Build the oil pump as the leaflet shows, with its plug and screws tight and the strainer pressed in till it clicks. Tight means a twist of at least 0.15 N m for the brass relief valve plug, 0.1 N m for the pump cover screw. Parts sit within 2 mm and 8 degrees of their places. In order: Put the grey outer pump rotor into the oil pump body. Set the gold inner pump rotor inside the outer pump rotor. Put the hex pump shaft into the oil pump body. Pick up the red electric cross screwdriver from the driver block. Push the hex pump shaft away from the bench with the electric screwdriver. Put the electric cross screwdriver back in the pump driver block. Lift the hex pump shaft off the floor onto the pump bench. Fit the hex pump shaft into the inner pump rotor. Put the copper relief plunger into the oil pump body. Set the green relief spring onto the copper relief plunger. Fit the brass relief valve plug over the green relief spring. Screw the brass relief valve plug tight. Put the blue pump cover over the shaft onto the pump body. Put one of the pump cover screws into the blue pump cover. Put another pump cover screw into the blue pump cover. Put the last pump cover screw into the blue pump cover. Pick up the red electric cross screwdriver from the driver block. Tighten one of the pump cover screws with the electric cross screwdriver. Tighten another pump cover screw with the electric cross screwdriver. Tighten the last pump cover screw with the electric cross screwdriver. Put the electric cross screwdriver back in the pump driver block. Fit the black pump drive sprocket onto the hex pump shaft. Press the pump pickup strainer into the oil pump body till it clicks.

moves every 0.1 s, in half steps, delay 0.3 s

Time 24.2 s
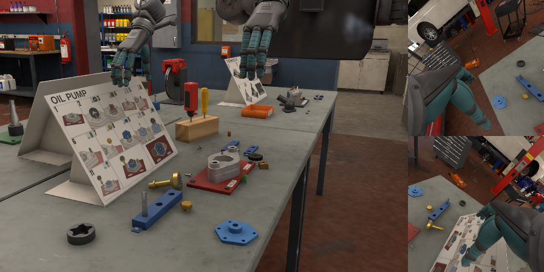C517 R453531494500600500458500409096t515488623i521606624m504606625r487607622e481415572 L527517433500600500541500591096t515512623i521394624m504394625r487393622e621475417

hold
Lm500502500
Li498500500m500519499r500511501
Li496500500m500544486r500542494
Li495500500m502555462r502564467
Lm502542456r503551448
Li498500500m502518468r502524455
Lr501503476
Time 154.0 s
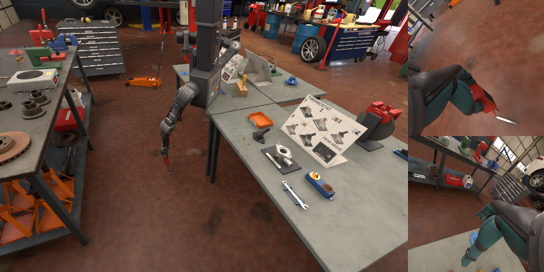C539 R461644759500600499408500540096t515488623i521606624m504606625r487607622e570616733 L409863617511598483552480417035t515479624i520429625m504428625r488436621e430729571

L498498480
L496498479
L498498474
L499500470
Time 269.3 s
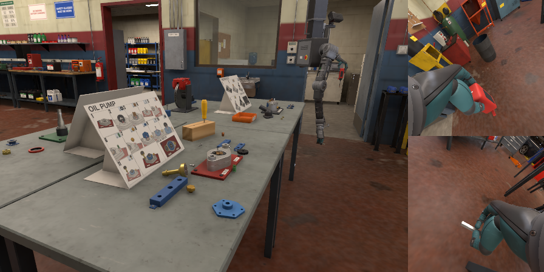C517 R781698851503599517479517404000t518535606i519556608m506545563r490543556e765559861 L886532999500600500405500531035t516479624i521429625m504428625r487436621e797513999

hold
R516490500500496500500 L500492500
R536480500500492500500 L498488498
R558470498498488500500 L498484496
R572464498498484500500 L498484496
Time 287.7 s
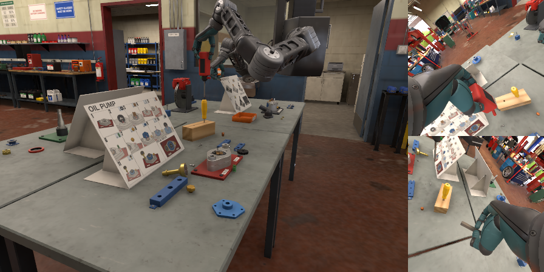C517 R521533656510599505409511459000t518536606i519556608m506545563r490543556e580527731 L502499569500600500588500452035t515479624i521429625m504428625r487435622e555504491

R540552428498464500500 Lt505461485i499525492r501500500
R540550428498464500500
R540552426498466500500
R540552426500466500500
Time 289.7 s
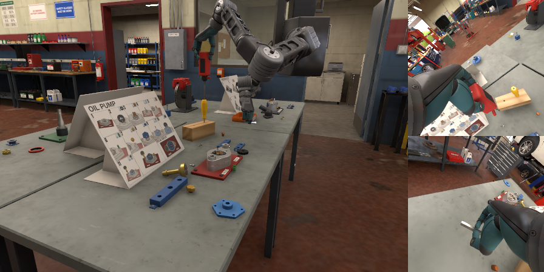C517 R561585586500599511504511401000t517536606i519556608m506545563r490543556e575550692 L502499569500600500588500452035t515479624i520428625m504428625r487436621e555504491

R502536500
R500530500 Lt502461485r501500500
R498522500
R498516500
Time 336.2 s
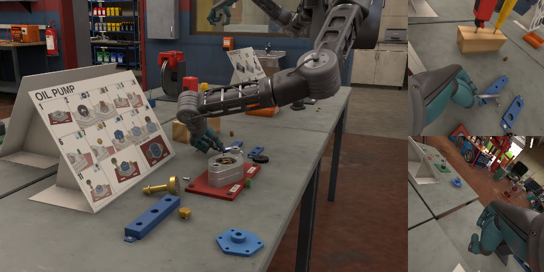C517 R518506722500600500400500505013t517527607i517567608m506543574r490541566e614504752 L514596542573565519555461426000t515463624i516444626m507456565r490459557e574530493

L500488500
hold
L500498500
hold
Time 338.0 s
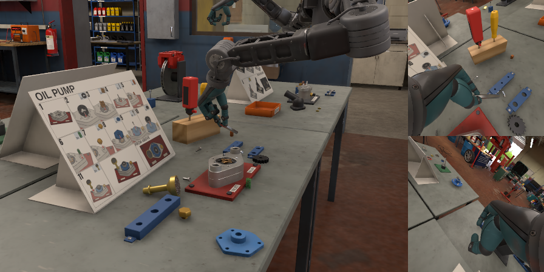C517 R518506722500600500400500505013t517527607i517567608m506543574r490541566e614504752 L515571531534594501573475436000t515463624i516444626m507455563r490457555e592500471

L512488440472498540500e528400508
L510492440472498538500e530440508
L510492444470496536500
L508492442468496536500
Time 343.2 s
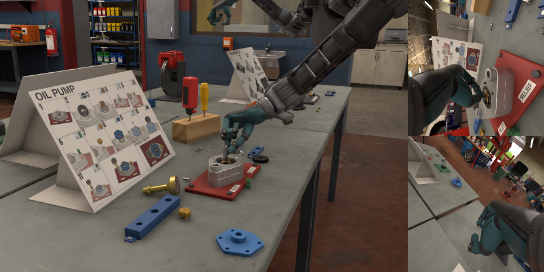C517 R518506722500600500400500505013t517527607i517567608m506543574r490541566e614504752 L518581495460570441585504447000t515458623i523452623m507455563r490457555e603480468

Lm500501506r500501505
Lt502492498i501505498m500500499r500499499
Lm500500497r500499498
Lr500500498
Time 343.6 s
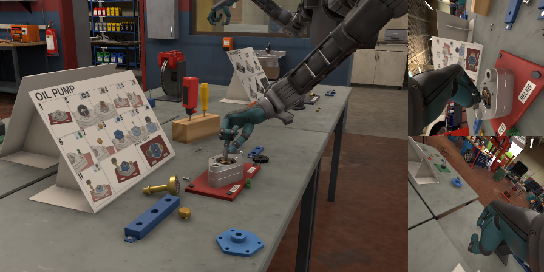C517 R518506722500600500400500505013t517527607i517567608m506543574r490541566e614504752 L518581496460570441585504447000t514460624i517449625m506456572r490460564e603480468

hold
L498500500r500500499
L502500504t502495499i500504499m500500501r500500501
L506494510t501499500i499500500m500500503r500500503
L510484514t501506500i499494500m500500504r500501504
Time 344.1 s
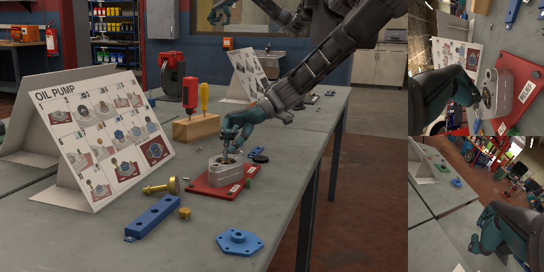C517 R518506722500600500400500505013t517527607i517567608m506543574r490541566e614504752 L518581496460570441585504447000t514459624i517448625m506456570r490459562e603480468

L510474516t501513500i498484500
L510470514i498487500m500500502
L506478510i499491500r500500501
hold
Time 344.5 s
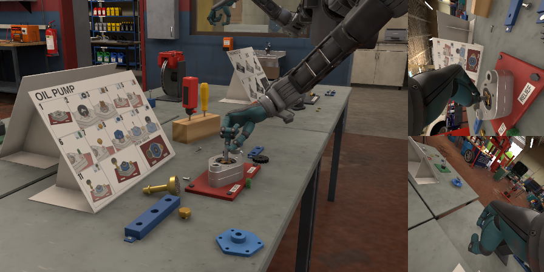C517 R518506722500600500400500505013t517527607i517567608m506543574r490541566e614504752 L519580497460570441585504447000t514460624i516447625m506456572r490460564e603480468

hold
hold
hold
L500480502
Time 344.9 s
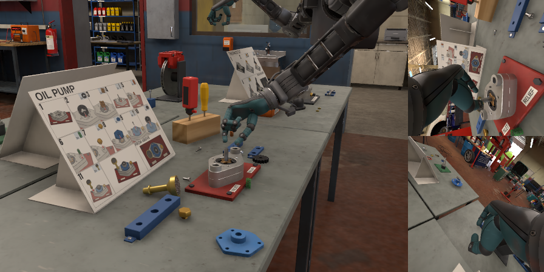C517 R518506722500600500400500505013t517527607i517567608m506543574r490541566e614504752 L520576499460570441585504447012t515472624i515434625m506456574r490460566e604477468

L502464510502500498500
L504468542508500494500
L508490576516502488500t500502500i500498500
L510508604522504486500
L510514612524506484500
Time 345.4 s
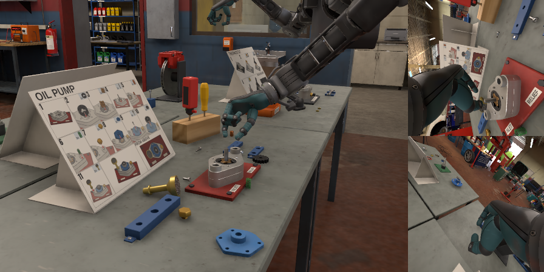C517 R518506722500600500400500505013t517527607i517567608m506543574r490541566e614504752 L520571500461571441585503447012t515472624i515434625m506456574r490460566e605474468

L512516614524506482500
L510514614524506482500
L512516616524506482500
L510516616524506482500
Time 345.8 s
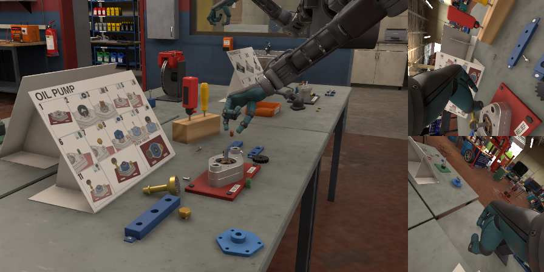C517 R518506722500600500400500505013t517527607i517567608m506543574r490541566e614504752 L523573521467582454584503445014t515474624i515433625m506456574r490460566e602480468

L512516616524506482500
L510516614524504482500
L510518614522504482500e448576532
L510518614522506482500
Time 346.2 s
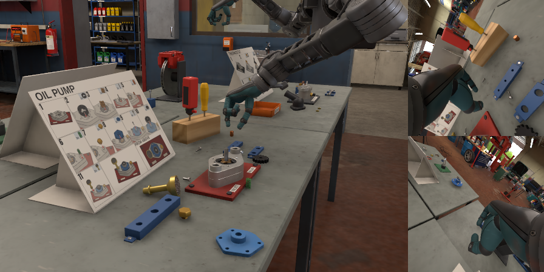C517 R518506722500600500400500505013t517527607i517567608m506543574r490541566e614504752 L525577545477592469582501442014t515474624i515433625m506456574r490460566e595493470

L510516616522506482500
L510518614524506482500
L508516604522504482500
L508516588518504484500
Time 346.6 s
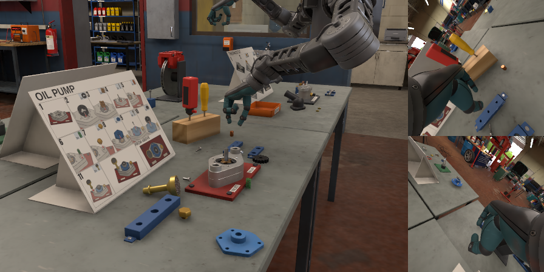C517 R518506722500600500400500505013t517527607i517567608m506543574r490541566e614504752 L528580569488598485580500439014t515474624i515433625m506456574r490460566e584509476

L506518558512502490500
L504522528
L502516506
hold
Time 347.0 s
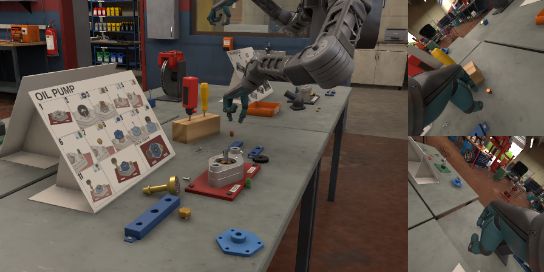C517 R518506722500600500400500505013t517527607i517567608m506543574r490541566e614504752 L530583589499600498578499437014t515474624i515433625m506456574r490460566e576522486

hold
L494508508
L488516516500502500500
L484526524
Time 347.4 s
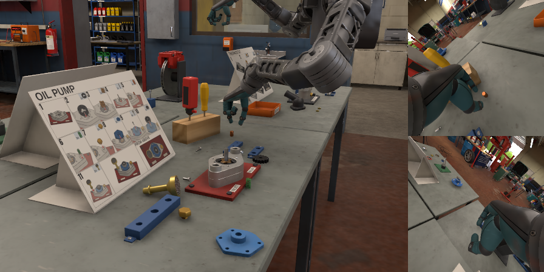C517 R518506722500600500400500505013t517527607i517567608m506543574r490541566e614504752 L531586591500600500578500437014t515474624i515433625m506456574r490460566e575525489

L484532522e484518522
L490536514
L496532504
L500526500
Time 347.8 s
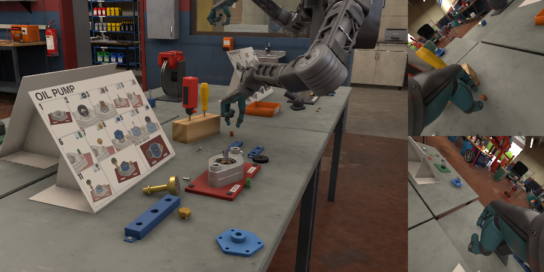C517 R518506722500600500400500505013t517527607i517567608m506543574r490541566e614504752 L528590595500600500577500437014t515474624i515433625m506456574r490460566e574528491

L502520500
L500510500
hold
hold
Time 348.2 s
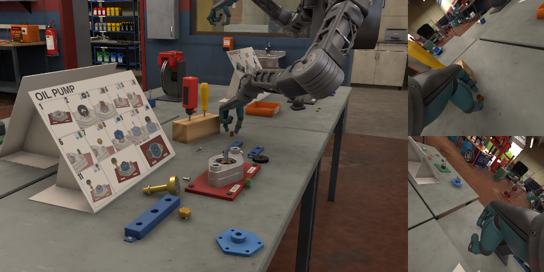C517 R518506722500600500400500505013t517527607i517567608m506543574r490541566e614504752 L527596596500600500577500437014t515474624i515433625m506456574r490460566e573530494

Lt501495500i500505500
hold
Li500505500
Lt500497500i500505500
Lt499497500i500505500
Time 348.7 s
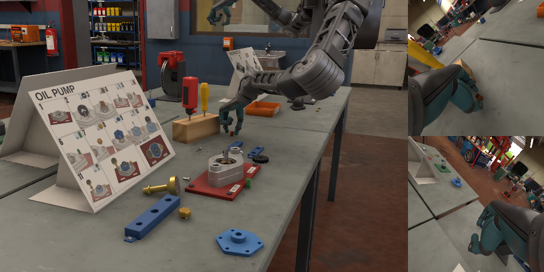C517 R518506722500600500400500505013t517527607i517567608m506543574r490541566e614504752 L527597596500600500577500437013t515473624i515433625m506456574r490460566e573531494

Lt500497500i501505500
Lt500496500i501506500
Lt500499500i500503499
Lt501494498i501507497m500500498r500500498
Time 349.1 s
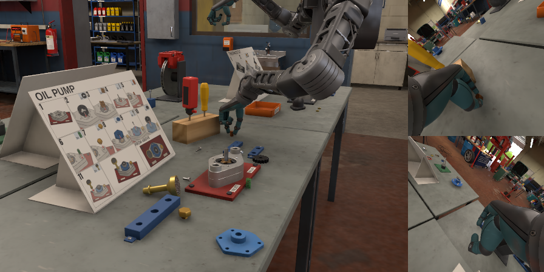C517 R518506722500600500400500505013t517527607i517567608m506543574r490541566e614504752 L527597596500600500577500437005t515468624i516440626m506456574r490460566e573531494

Lt501490497i501510496m500500497r500500497
Li501509497m500500497
Lt501490497m500500497r500500497
Li502509497m500500497r500500497
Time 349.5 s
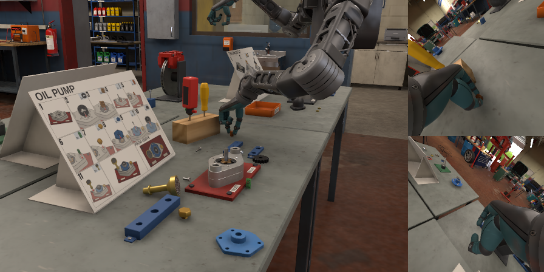C517 R518506722500600500400500505013t517527607i517567608m506543574r490541566e614504752 L527597596500600500577500437003t515468625i516442626m506456574r490460566e573531494

Lm500500497
Lm500500497r500500497
hold
L500488500i501510497m500500497r500499497
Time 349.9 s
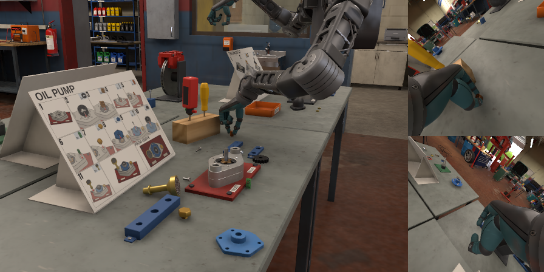C517 R518506722500600500400500505013t517527607i517567608m506543574r490541566e614504752 L527597596500600500577500437002t515466624i516442625m506456570r490460562e573531494

L500468498
L498458476502506500500m500500497r500499498
L496462444500516500500
L496468410500522500500
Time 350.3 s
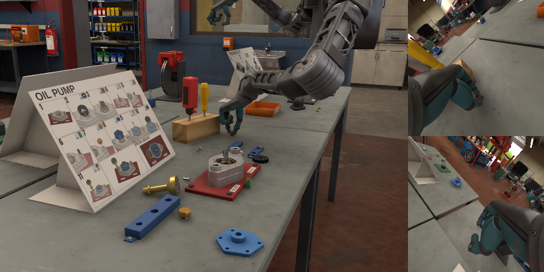C517 R518506722500600500400500505013t517527607i517567608m506543574r490541566e614504752 L527596596500600500577500437002t515466624i517442626m506456567r490460558e573531494

L496474394500526500500m500499498r500498499
L496476388500530500500
L496478388500530498500
L496478386500530498500
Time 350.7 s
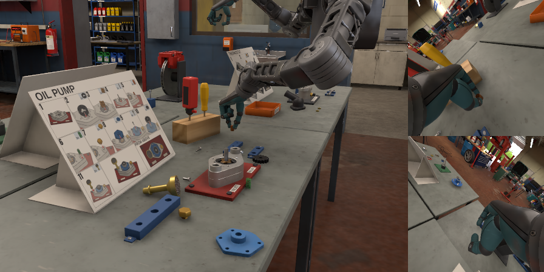C517 R518506722500600500400500505013t517527607i517567608m506543574r490541566e614504752 L527589586500600500571500430002t515466624i516442626m506456564r490459557e576520485

L494478386500530498500
L494478386500530500500
L494478388500530500500
L496478386500530500500
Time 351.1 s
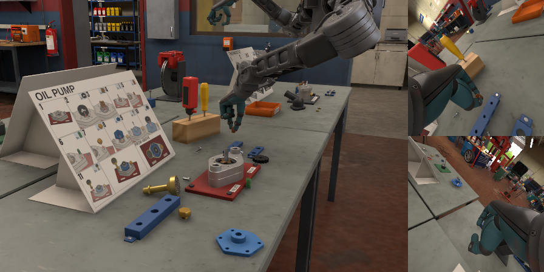C517 R518506722500600500400500505013t517527607i517567608m506543574r490541566e614504752 L526584563500600500556500417003t515466624i516442626m506455562r490457556e585501473

L496476388500530498500
L496476388500530498500
L496476390502530500500
L496482398502528500500
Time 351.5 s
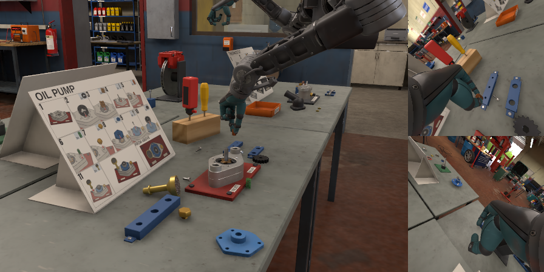C517 R518506722500600500400500505013t517527607i517567608m506543574r490541566e614504752 L525580540500600500538500407003t515466624i516442626m506455562r490457556e594489469

L496488412500524500500
L498500438498518500500
L500512466
L500520488500504498500
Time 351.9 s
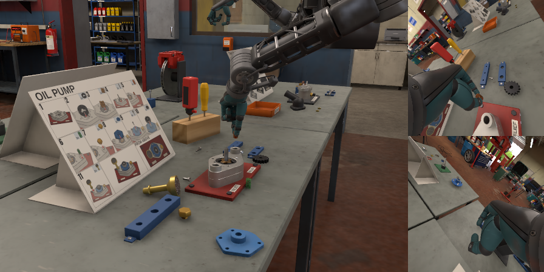C517 R518506722500600500400500505013t517527607i517567608m506543574r490541566e614504752 L524575521500600501521501402003t515466624i516442626m506455562r490457556e599483468

L500518498
L500512500
L500508500498500500500
hold
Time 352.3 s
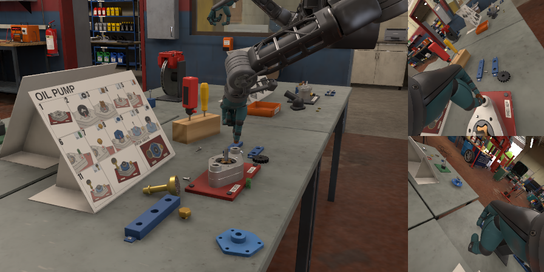C517 R518506722500600500400500505013t517527607i517567608m506543574r490541566e614504752 L524576510500600501510501401003t515466624i516442626m506455562r490457556e598484468

hold
hold
hold
L500500498502500502500
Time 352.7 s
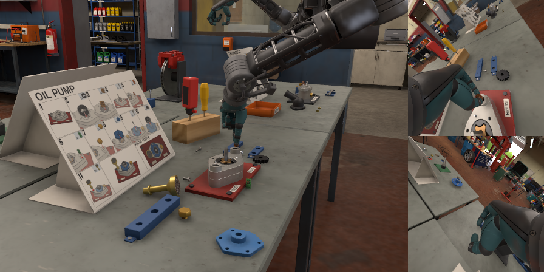C517 R518506722500600500400500505013t517527607i517567608m506543574r490541566e614504752 L524578510500600500510500400003t515466624i516442626m506455562r490457556e597485469

L500502498506500504500
L500506498508500506500
L500508498506500504500
L500510500
L500510500
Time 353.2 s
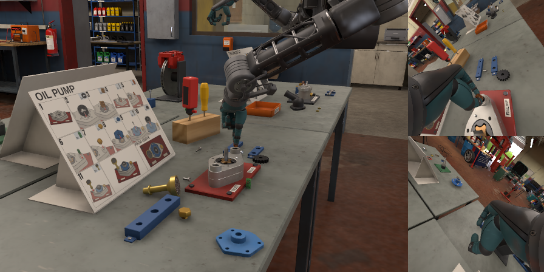C517 R518506722500600500400500505013t517527607i517567608m506543574r490541566e614504752 L524578510499600502510502400003t515466624i516442626m506455562r490457556e598485468

L500508500
L500504500
hold
hold
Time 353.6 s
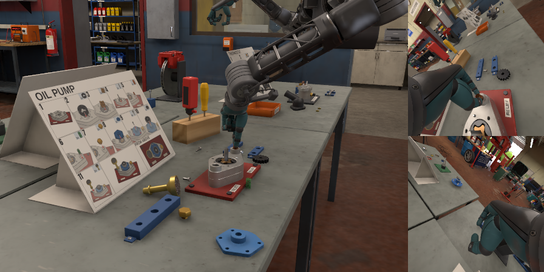C517 R518506722500600500400500505013t517527607i517567608m506543574r490541566e614504752 L524580510497600504510505401003t515466624i516442626m506455562r490457556e597485469

Lt501493498i501508497
Lt500498499i500503499
Lt500501500i500499500
Lt500503500i500497500
Lt500504500i500495500
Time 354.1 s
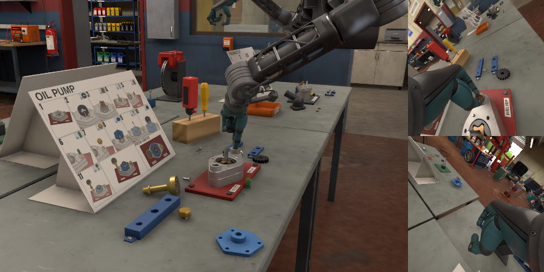C517 R518506722500600500400500505013t517527607i517567608m506543574r490541566e614504752 L524581510497600504510505401003t515466624i516442626m506455562r490457556e597486469

hold
Lt500501500i499495500m500500502r500501503
Li499497500m500501507r500503506
Lm500501505r500503507
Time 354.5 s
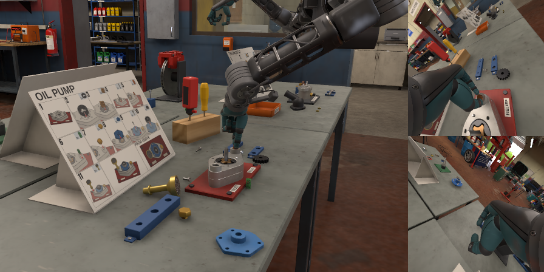C517 R518506722500600500400500505013t517527607i517567608m506543574r490541566e614504752 L524581510497600504510505401007t515469624i516440626m506455562r490457556e597486469

Lm500501507r500501506
Li500501500m500500505r500500504
Lm500500505r500500503
hold
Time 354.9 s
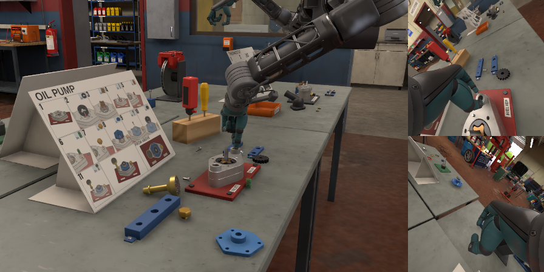C517 R518506722500600500400500505013t517527607i517567608m506543574r490541566e614504752 L524581510497600504510505401010t515471624i515435626m506456568r490460561e597486469

Lm500500502
L500490500
L500472498
L500466484492506500500
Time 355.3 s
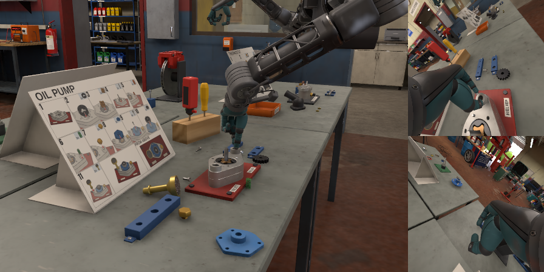C517 R518506722500600500400500505013t517527607i517567608m506543574r490541566e614504752 L524581510497600504510505401010t515471624i515435626m507456573r490460566e597486469

L502478460480518498500
L506498438470528496500t500504500i500497499
L508510422468536498500
L508514412478540498500i500497500
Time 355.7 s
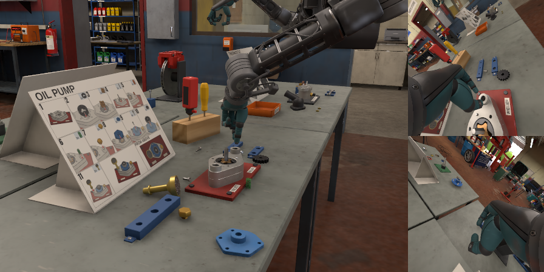C517 R518506722500600500400500505013t517527607i517567608m506543574r490541566e614504752 L524576507497600501507501400010t515471624i515435626m507456574r490460566e599484468

L508516404496542498500
L508516404514540494500
L506516410524536490500
L504516434522526492500
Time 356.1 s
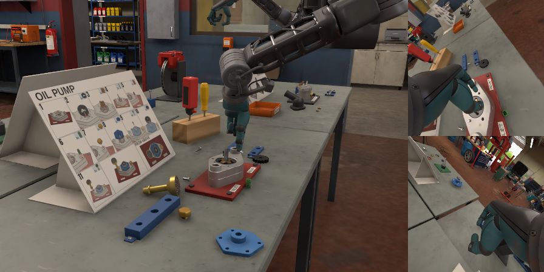C517 R518506722500600500400500505013t517527607i517567608m506543574r490541566e614504752 L525577493497599485485484402014t515474624i515433625m507456574r490460566e597485469

L502520464514514494500e466524510
L502520488
L498510498500502500500
hold
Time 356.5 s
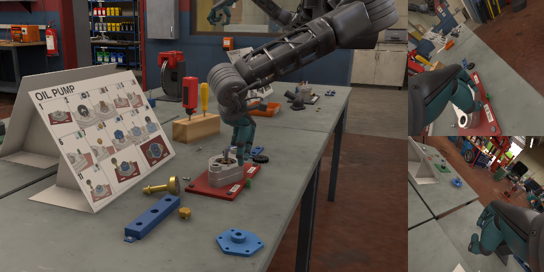C517 R518506722500600500400500505013t517527607i517567608m506543574r490541566e614504752 L526581476499600500461499408015t515474624i515432625m507456574r490460566e591491470

hold
L506508508
L512518516
L520530520
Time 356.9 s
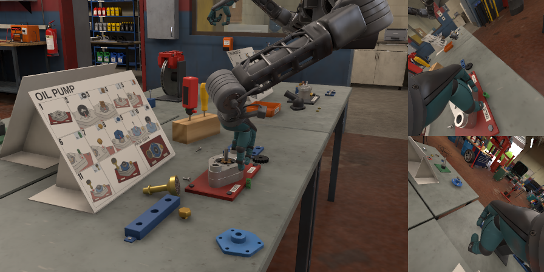C517 R518506722500600500400500505013t517527607i517567608m506543574r490541566e614504752 L526583475500600501459500409015t515474624i515432625m507456574r490460566e588493471

L518538520498500498500
L512538514
L504534508
L500526500
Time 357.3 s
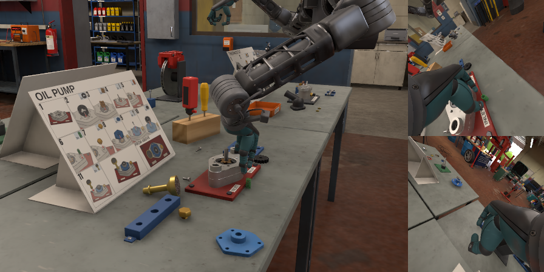C517 R518506722500600500400500505013t517527607i517567608m506543574r490541566e614504752 L529587478500600500459500409015t515474624i515432625m507456574r490460566e589493471

L500518500
L500510500
hold
hold
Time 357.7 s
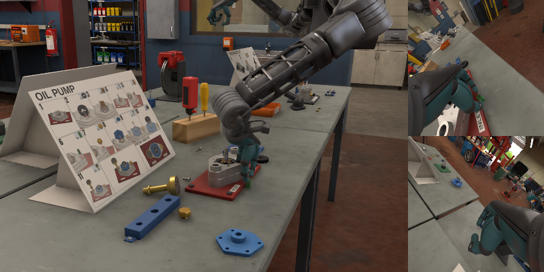C517 R518506722500600500400500505013t517527607i517567608m506543574r490541566e614504752 L530593479501600500459500409015t515474624i515432625m507456574r490460566e588495471

Lt500496500i500505500
hold
Lt500496500i500505500
Lt499497500i500506500
Lt499497500i500505500
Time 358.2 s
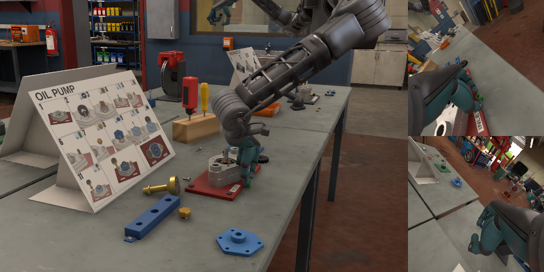C517 R518506722500600500400500505013t517527607i517567608m506543574r490541566e614504752 L530594479501600500459500409014t515474624i515433626m507456574r490460566e587496472

Li501506500
Lt500497501i501506500
Lt501496501i501506500
Lt501497499i501504498
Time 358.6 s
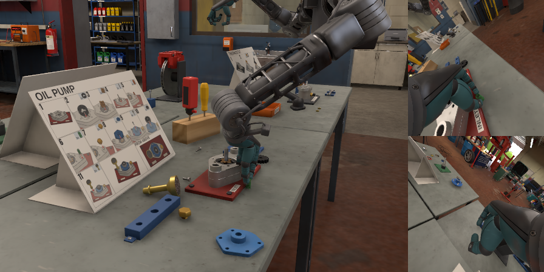C517 R518506722500600500400500505013t517527607i517567608m506543574r490541566e614504752 L530594479501600500459500409006t515469624i516440626m507456574r490460566e587496472

Lt501493497i501507497m500500497r500500497
hold
Lt501490498i501509498m500500497r500500497
Lm500500497r500500497
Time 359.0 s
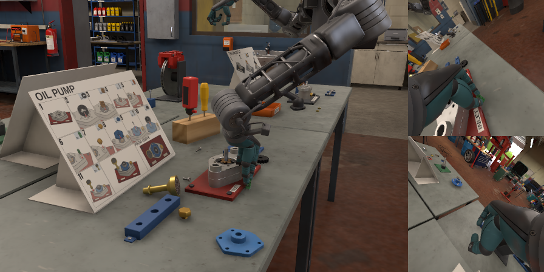C517 R518506722500600500400500505013t517527607i517567608m506543574r490541566e614504752 L530594479501600500459500409003t515468625i516443626m507456574r490460566e587496472

Lm500500497r500500497
hold
Lm500500497r500499497
L500488500
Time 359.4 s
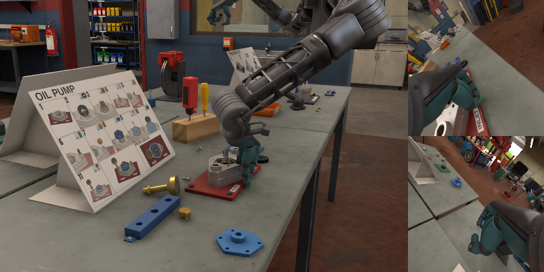C517 R518506722500600500400500505013t517527607i517567608m506543574r490541566e614504752 L530594479501600500459500409002t515467625i516444626m507456570r490460562e587496472

L500468500t500492498m500500497
L498444504t500494498i501507497m500500499r500499500
L496428516500496500500
L492428540500490502500t501493498i501507498m500500501
